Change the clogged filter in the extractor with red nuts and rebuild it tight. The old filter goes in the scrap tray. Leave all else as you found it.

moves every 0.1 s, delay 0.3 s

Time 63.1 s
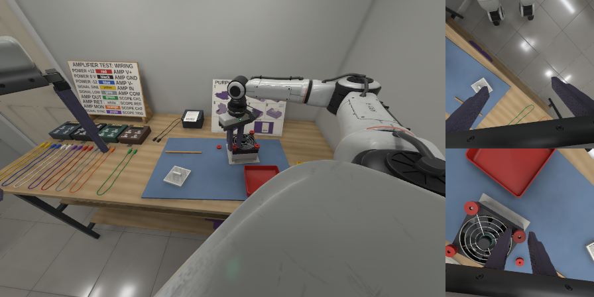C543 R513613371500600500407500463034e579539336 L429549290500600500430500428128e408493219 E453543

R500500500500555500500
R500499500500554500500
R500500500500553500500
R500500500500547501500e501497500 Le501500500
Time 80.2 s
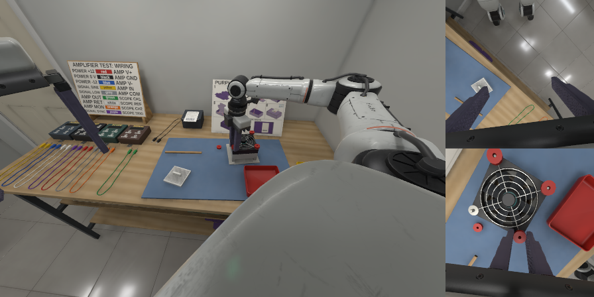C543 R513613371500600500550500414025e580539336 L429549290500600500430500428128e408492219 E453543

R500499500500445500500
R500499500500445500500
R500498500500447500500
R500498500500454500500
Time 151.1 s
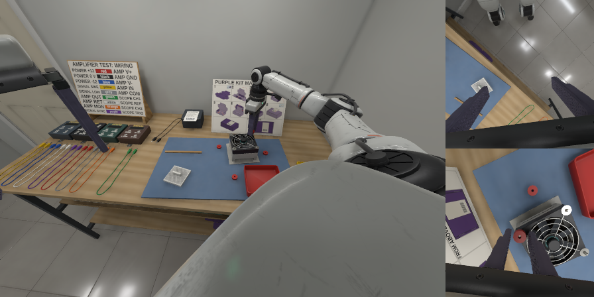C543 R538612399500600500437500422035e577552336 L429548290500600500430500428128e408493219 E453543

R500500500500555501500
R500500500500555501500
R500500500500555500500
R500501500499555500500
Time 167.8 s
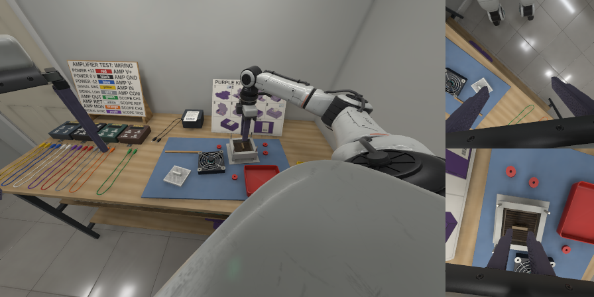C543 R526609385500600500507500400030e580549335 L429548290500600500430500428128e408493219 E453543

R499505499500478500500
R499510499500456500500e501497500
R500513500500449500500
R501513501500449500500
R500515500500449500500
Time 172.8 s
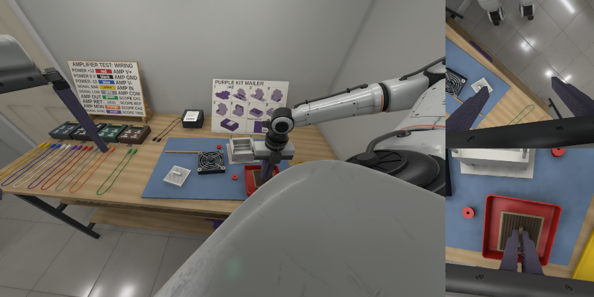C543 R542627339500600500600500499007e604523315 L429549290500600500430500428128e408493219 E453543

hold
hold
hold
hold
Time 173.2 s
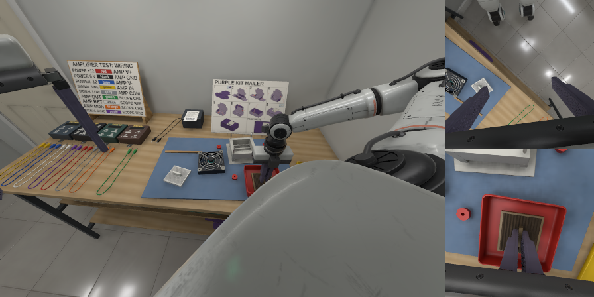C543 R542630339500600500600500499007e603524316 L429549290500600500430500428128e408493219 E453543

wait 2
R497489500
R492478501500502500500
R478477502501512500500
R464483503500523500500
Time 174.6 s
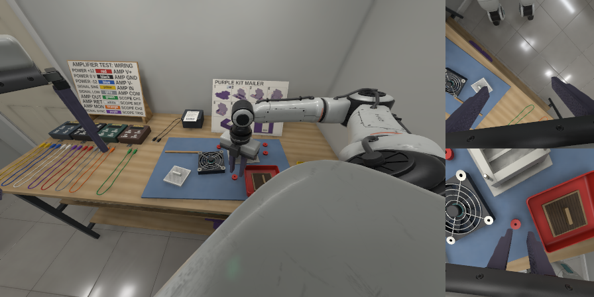C543 R511620342500600500582499442030e585547332 L429549290500600500430500428128e408493219 E453543

R449500505500528501500
R449500504501528500500
R450500504501527500500
R450500504501527501500
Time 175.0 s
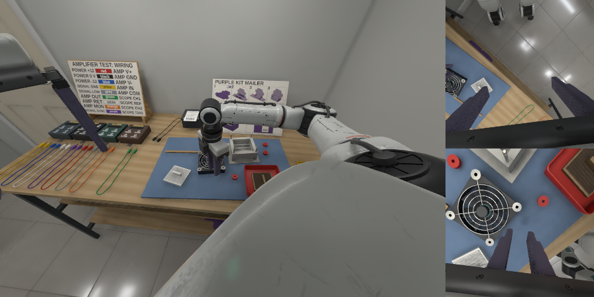C543 R489620345500600499551499414030e563558339 L429548290500600500430500428128e408493219 E453543

R453500505501528501500
R458502504500528500500
R467507503500527501500
R476511503501525501500
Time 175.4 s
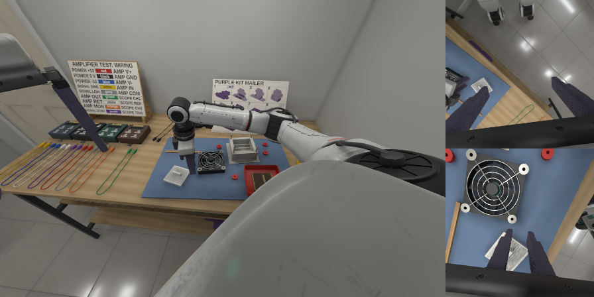C543 R466620347500600500511500401030e540564340 L429548290500600500430500428128e408493219 E453543

R488509502501516501500
hold
hold
hold
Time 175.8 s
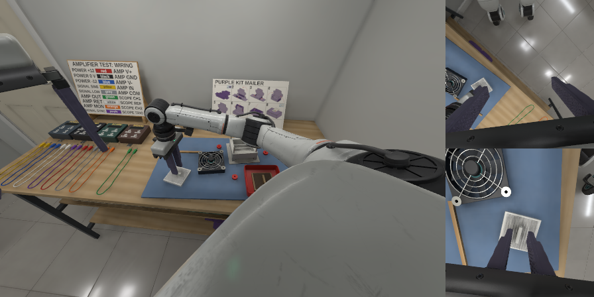C543 R451623349501600500470500405030e525565337 L429548290500600500430500428128e408493219 E453543

R499505501500501500500
R499510501
R500513501
R500512501
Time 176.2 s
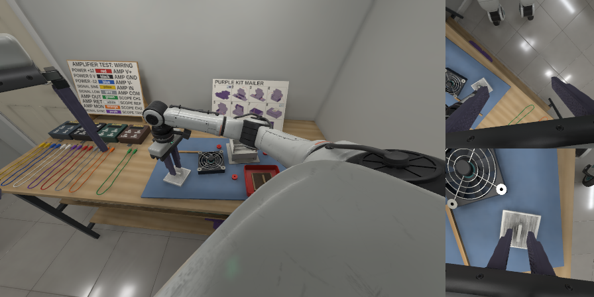C543 R450624349500600500465500406030e524566336 L429548290500600500430500428128e408493219 E453543

R500510500
R500507500
R500504500
hold
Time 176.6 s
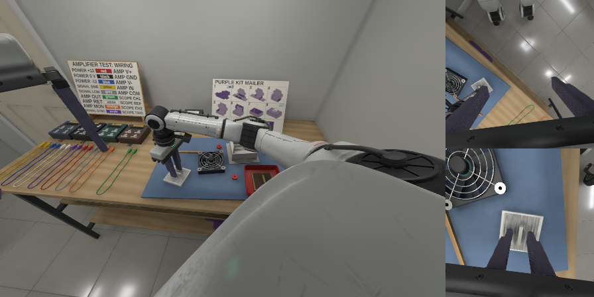C543 R450628349500600500465500406030e524568336 L429548290500600500430500428128e408493219 E453543

hold
R500500500500500500470
hold
hold
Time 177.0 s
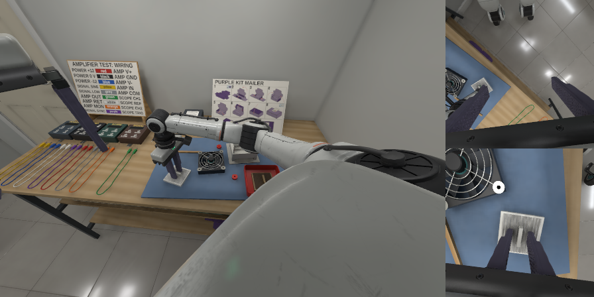C543 R450630349500600500465500406030e524569335 L429548290500600500430500428128e408493219 E453543

hold
hold
hold
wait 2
R500494501
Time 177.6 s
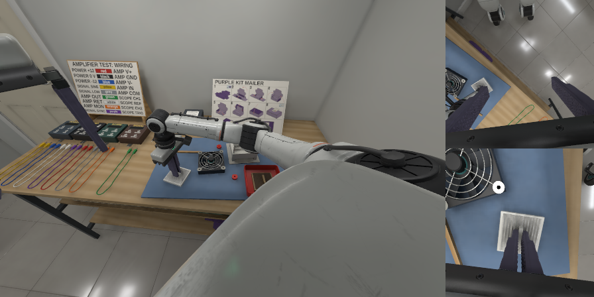C543 R450630349500600500465500406007e524569335 L429548290500600500430500428128e408493219 E453543

R500489501
R500484500
R501480500500502500500
R503469501500507500500e502486506
R507459503500512500500
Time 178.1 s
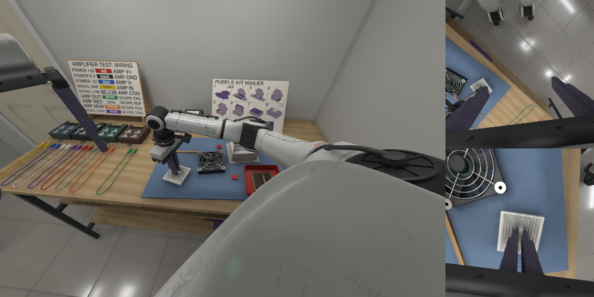C543 R450627350500600500465500406007e524568336 L429548290500600500430500428128e408493219 E453543

R517459508500514500500e512481510
R527465514499514500500e524474514
R535476518499515500500e533476513
R541487520499515499500e537487508
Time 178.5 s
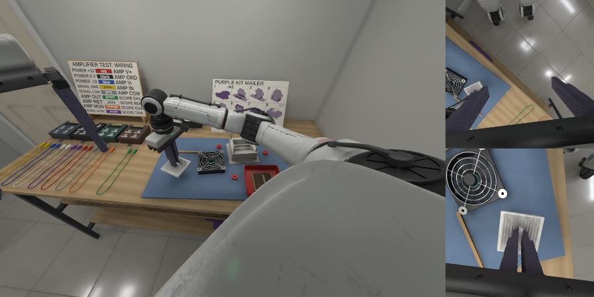C543 R453613350500600500453500412007e525563338 L429548290500600500430500428128e408493219 E453543

R543495521500515499500e538493505
R543499522500515500500e539497502
R544500522500514500500e539498499
R544500521500514499500e537496497
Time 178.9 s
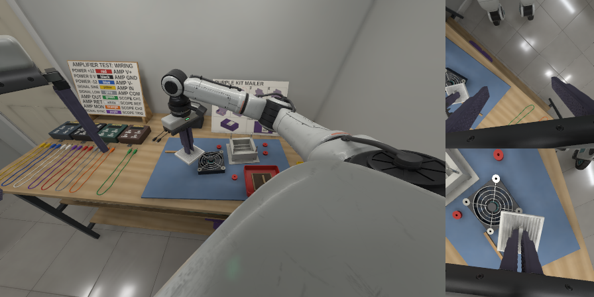C543 R469604358500600500434500425007e538554343 L429549290500600500430500428128e407493219 E453543

R544500521500515499500
R543500522500515500500
R543500522500514500500
R544500522500515499500
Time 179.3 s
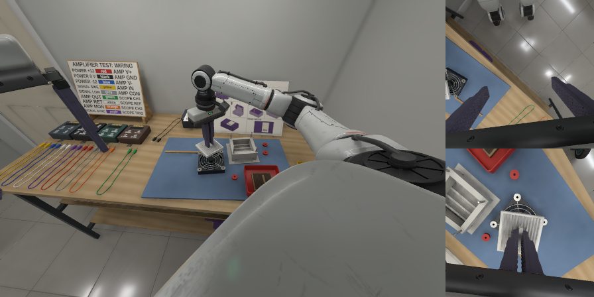C543 R488604368500600500419500441007e556552342 L429548290500600500430500428128e407493219 E453543

R542499521500515499500
R540500520500514500500
R535500518500514500500
R529501515500515500500
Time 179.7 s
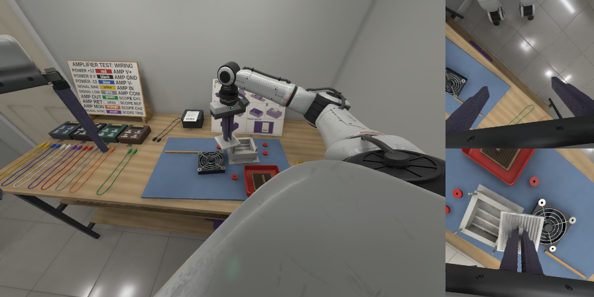C543 R508604377500600500408500462007e570550339 L429549290500600500430500428128e407493219 E453543

R522503511500515499500
R515506507500514499500
R508505504501508500500
hold
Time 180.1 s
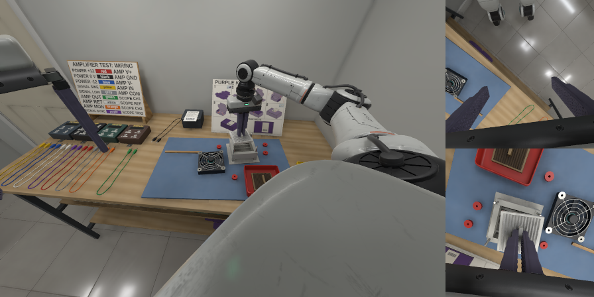C543 R522604384500600500401500483007e579547336 L429549290500600500430500428128e407493219 E453543

R500499500500500500500
hold
hold
R499509500
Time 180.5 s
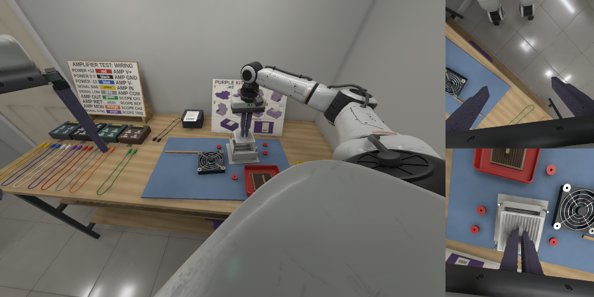C543 R526606385500600500400500493007e581546335 L429549290500600500430500428128e407493219 E453543

R499518500
R500522499
R500522499500501500500
R500520500
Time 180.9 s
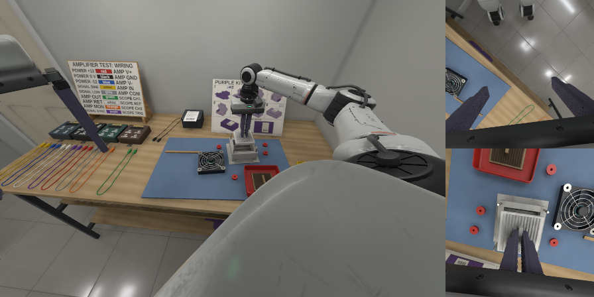C543 R525610386500600500400500493007e581547335 L429549290500600500430500428128e408493219 E453543

R500516500
R500508500
hold
hold
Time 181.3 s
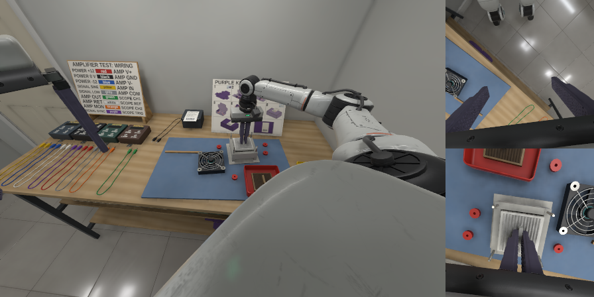C543 R525618385500600500400500494007e581549335 L429549290500600500430500428128e408493219 E453543

R500507500
R500513500
R500515500
R500512500500500500523
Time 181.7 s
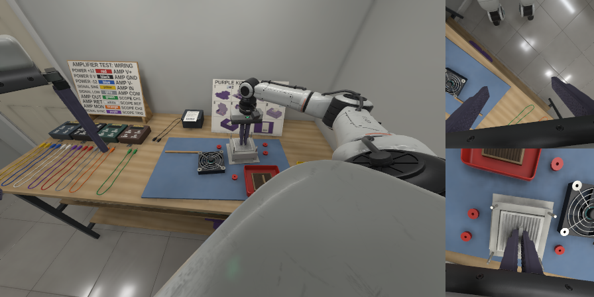C543 R525619385500600500400500494007e581549335 L429549290500600500430500428128e408493219 E453543

R500507500
hold
hold
hold
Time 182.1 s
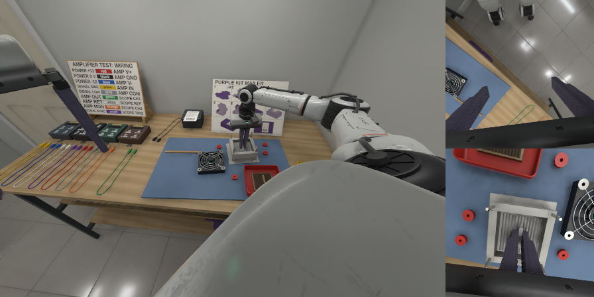C543 R525625385500600500400500494007e580551335 L429549290500600500430500428128e407493219 E453543

hold
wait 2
R500493500
R500485500
R500478500
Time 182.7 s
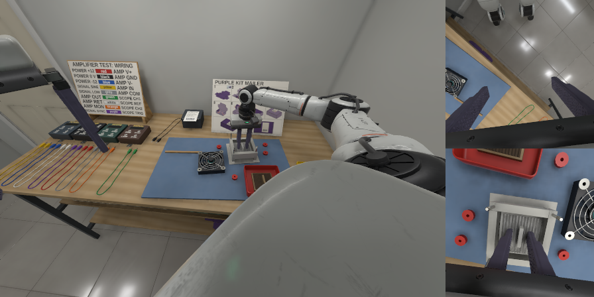C543 R525625386500600500400500494030e580551335 L429549290500600500430500428128e407493219 E453543

R498474499500497500540
R490468495500485500540e497492503
R479467489500473500540e492494505
R466478484500467500540e483501508
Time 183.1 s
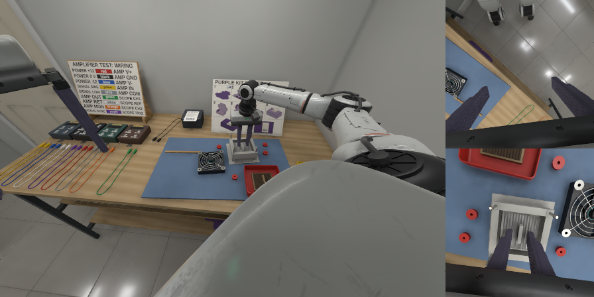C543 R525619385500600500400500494030e581549335 L429549290500600500430500428128e408493219 E453543

R457492479500465500540
R453499477499466500540
R453501477500466500531
R454504478500466500500
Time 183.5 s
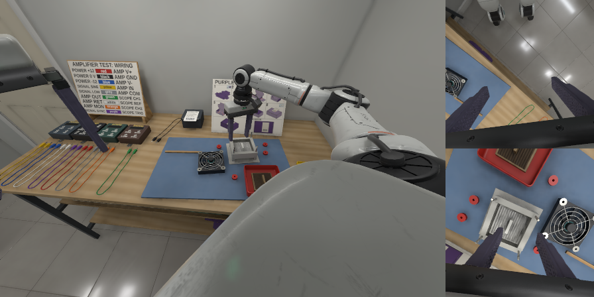C543 R516607381500600500408500460076e577547337 L429548290500600500430500428128e408493219 E453543

R457509479500466500500
R470521485500466500500
R484534491500466500500
R494536497500467501500
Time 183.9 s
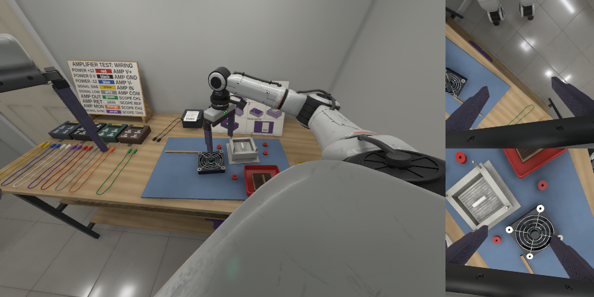C543 R493608370500600500447500415128e560553342 L429548290500600500430500428128e408493219 E453543

R498530500500469501500
R500516500500481501500
R500505499500493500500
R500500500
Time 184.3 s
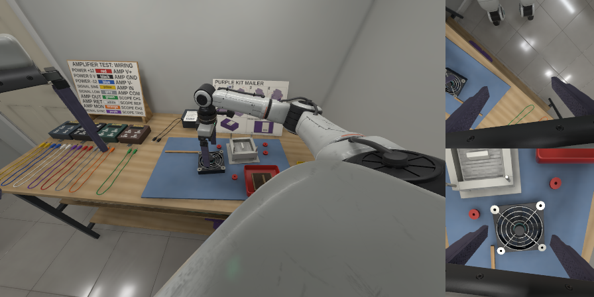C543 R487619367500600500489500401128e557557341 L429548290500600500430500428128e408493219 E453543

hold
R500501500
R500507500
R500514500
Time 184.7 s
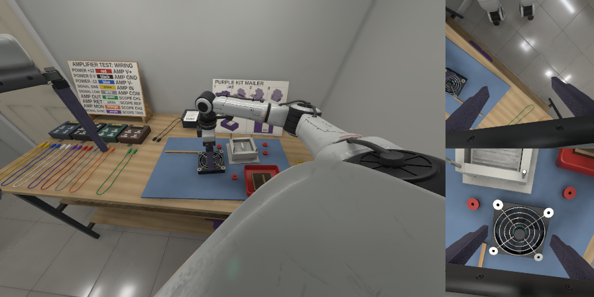C543 R487624367500600500507500400128e557558341 L429548290500600500430500428128e408493219 E453543

R500517500
R500516500
R500513500
R500510500
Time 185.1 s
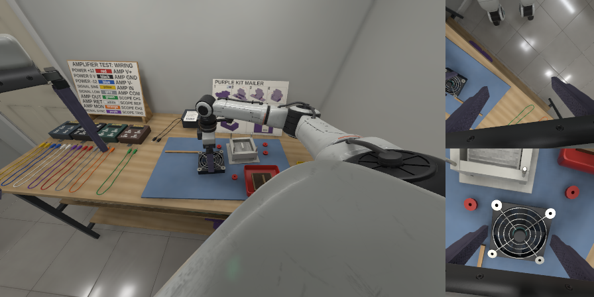C543 R487628367500600500507500400128e557559341 L429548290500600500430500428128e408493219 E453543

R500505501
hold
R500500500
R500500500500500500483
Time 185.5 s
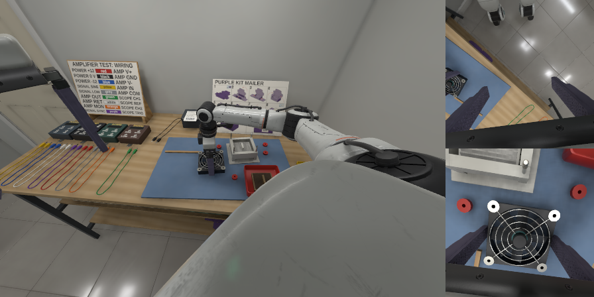C543 R486633367500600500507500400128e556561340 L429548290500600500430500428128e408493219 E453543

hold
hold
hold
hold
hold
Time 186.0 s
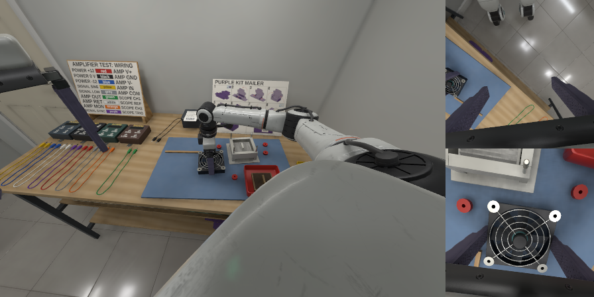C543 R487633367500600500507500400120e556561340 L429548290500600500430500428128e408493219 E453543

R500495500e502495501
R500489500e502492502
R500482500
R500476500
R500470500
R500468500
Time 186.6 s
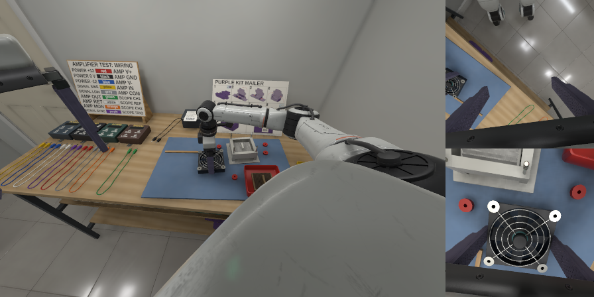C543 R487631367500600500507500400120e557560340 L429548290500600500430500428128e408493219 E453543

R503466501
R508466504
R517472508
R524480512
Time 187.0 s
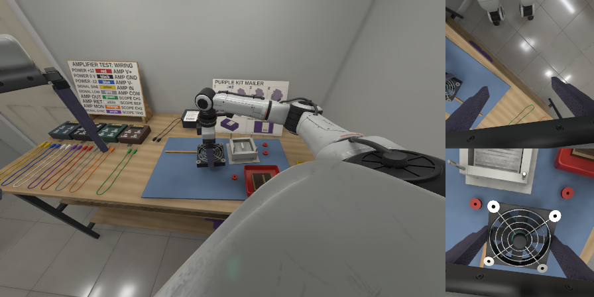C543 R487619367500600500507500400120e557556341 L429548290500600500430500428128e408493219 E453543

R529489514
R531496516
R532499516
R532500516
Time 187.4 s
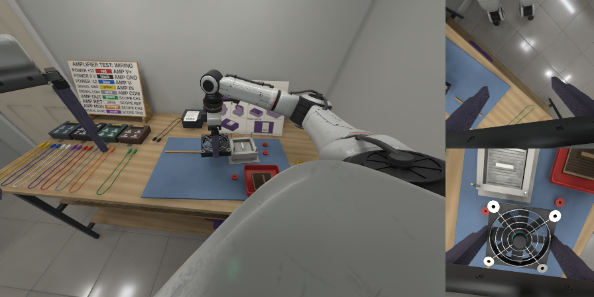C543 R494607370500600500507500400120e562551341 L429548290500600500430500428128e408493219 E453543

R532500515
R530499514
R526499513
R523499512
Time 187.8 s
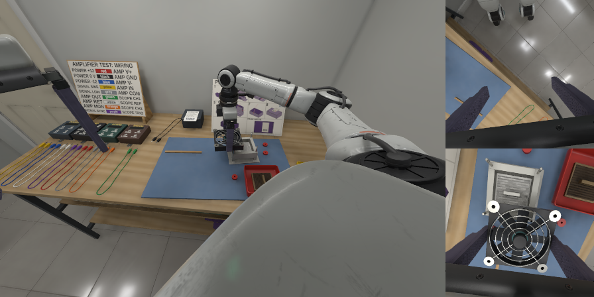C543 R508606377500600500507500400120e572549339 L429548290500600500430500428128e408493219 E453543

R520500510
R517502508
R512504506
R507505503
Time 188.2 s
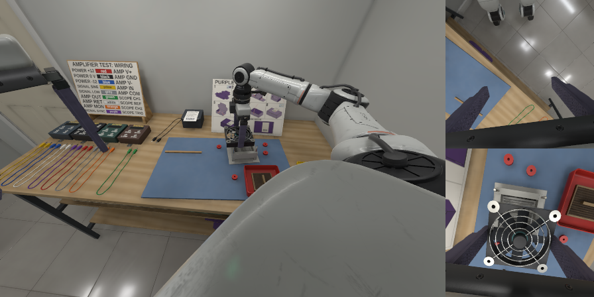C543 R521606383500600500507500400120e579546336 L429548290500600500430500428128e407493219 E453543

R503503501
hold
hold
R500503500
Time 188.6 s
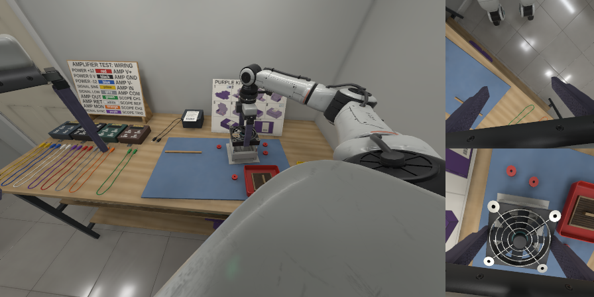C543 R525608385500600500507500400120e581545335 L429548290500600500430500428128e407493219 E453543

R499507500
R500508500
R500506499
R500503500
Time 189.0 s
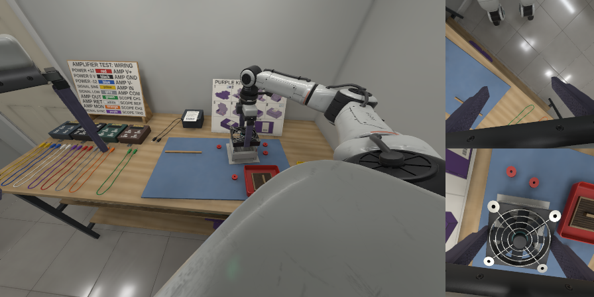C543 R525609386500600500507500400120e581546335 L429548290500600500430500428128e408493219 E453543

R500500500
hold
hold
R500505500
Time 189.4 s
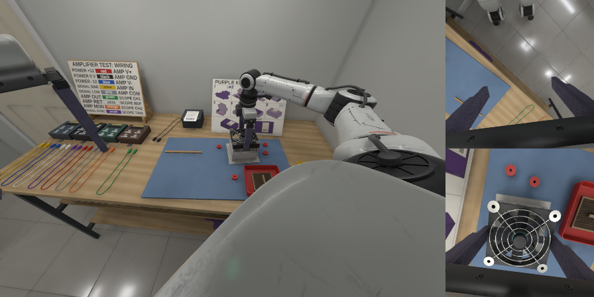C543 R525612385500600500507500400120e581546335 L429548290500600500430500428128e408493219 E453543

R500511500
R500513500
R500513500
R500511500
R500510500500500500510
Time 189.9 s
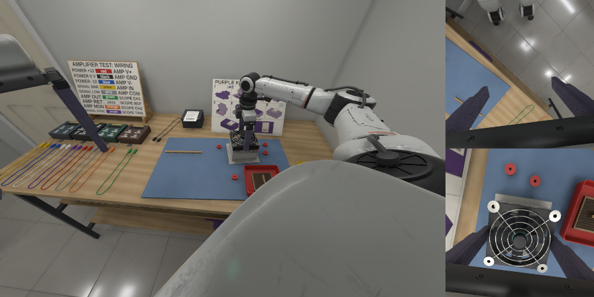C543 R525615385500600500507500400120e581547335 L429548290500600500430500428128e408493219 E453543

hold
R500501500
hold
hold
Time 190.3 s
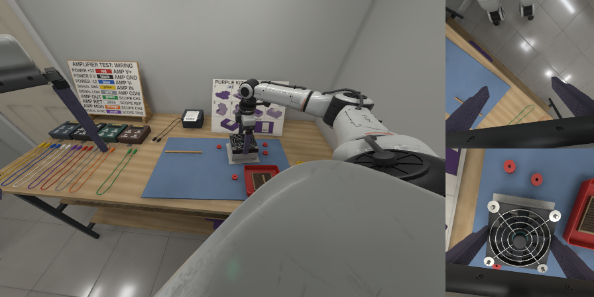C543 R525620386500600500507500400120e581548335 L429548290500600500430500428128e408493219 E453543

hold
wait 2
R500493500
R500485500
R500477500
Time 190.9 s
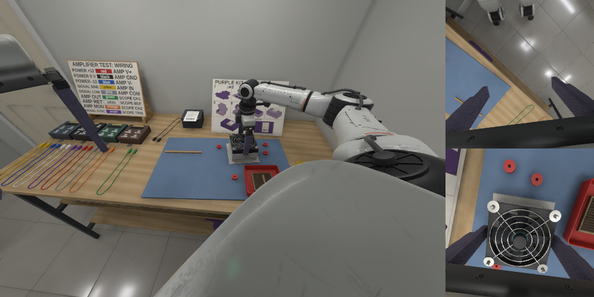C543 R525620386500600500507500400128e580548335 L429548290500600500430500428128e408493219 E453543

R498474500500499500460
R487474504500493500460e489495506
R474478508500486500460
R464487511500483500460
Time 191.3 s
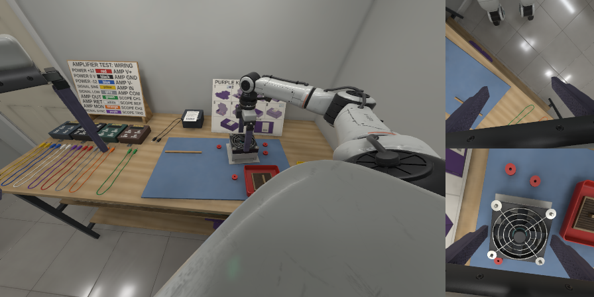C543 R525612386500600500507500400128e581547335 L429548290500600500430500428128e408493219 E453543

R459497513500482500460
R457503514500482500460
R458508513500483500464
R468520510501483500500
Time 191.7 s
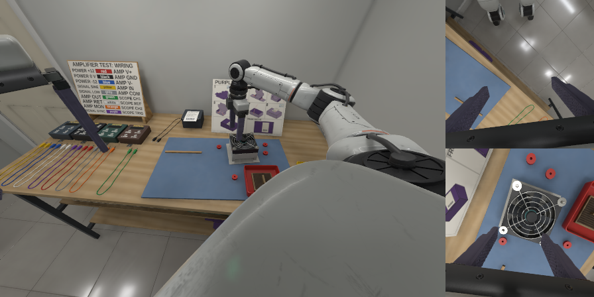C543 R513605389500600500528500404088e571547339 L429549290500600500430500428128e408493219 E453543

R479533507501482500500
R491538504501482500500
R497537501501483501500
R500532500501483501500
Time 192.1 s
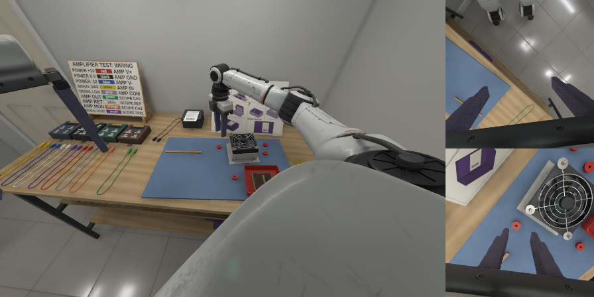C543 R496612396500600499554499416044e552551346 L429550290500600500431500427128e409494219 E453543

R501526500501484500500
R501514501500490500500
R500504501
hold
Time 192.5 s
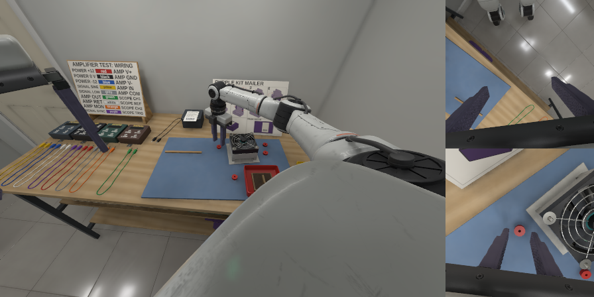C543 R496626395500600500573500432044e549556342 L429548290500600500430500428128e408493219 E453543

hold
R499505500
R499511500
R500512499
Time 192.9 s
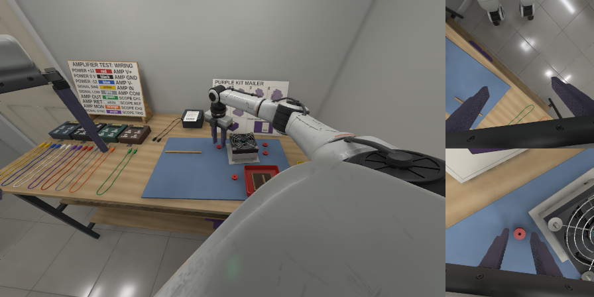C543 R496629395500600500577500437044e549557342 L429548290500600500430500428128e408493219 E453543

R500509500
R500505500
R500502500
hold
